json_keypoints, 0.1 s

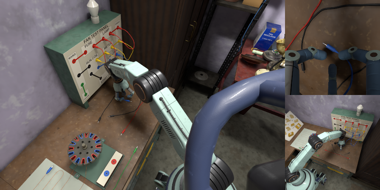R 501 -304 40, -24 -6 -97, 94 25 -25, 27, tips 0 -21 133, 19 11 133, -18 11 132. Base. Camera 140 236 852, 26 -58 -77, -88 -46 5
{"arm": {"points": [530.7, -296.3, 156.0, 479.5, -309.6, 45.8, 523.3, -298.0, 34.0], "thumb": [0.0, -21.2, 132.6], "index": [18.9, 10.9, 132.7], "middle": [-18.4, 10.6, 132.2]}, "base": [0.0, 0.0, 0.000]}

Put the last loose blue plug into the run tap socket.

{"arm": {"points": [529.3, -296.7, 143.4, 474.0, -310.8, 35.3, 517.1, -299.4, 21.7], "thumb": [0.0, -21.1, 132.8], "index": [18.2, 10.8, 132.5], "middle": [-18.1, 10.4, 132.5]}, "base": [-0.1, 0.0, 0.000]}
